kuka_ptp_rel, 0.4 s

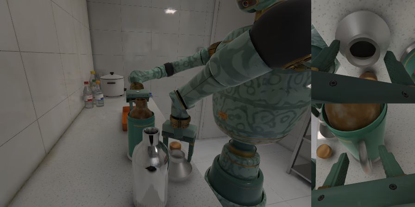R joints 69 38 -74 83 -88 66 101, 527 -81 161, 0 75 -66, 100 -1 0, 54. L joints 100 25 -126 107 100 -66 154, 409 122 72, 1 1 -100, 80 -61 0, 80. Torso joints 360. Base. Camera 585 541 412, -20 -93 -31, -98 21 2

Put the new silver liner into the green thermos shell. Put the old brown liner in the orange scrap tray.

R: PTP_REL {A1 1.16, A2 0.72, A3 -0.57, A4 0.84, A5 -0.84, A6 0.83, A7 0.94}
L: PTP_REL {A1 1.15, A2 0.30, A3 0.25, A4 0.84, A5 1.07, A6 -0.59, A7 0.11}
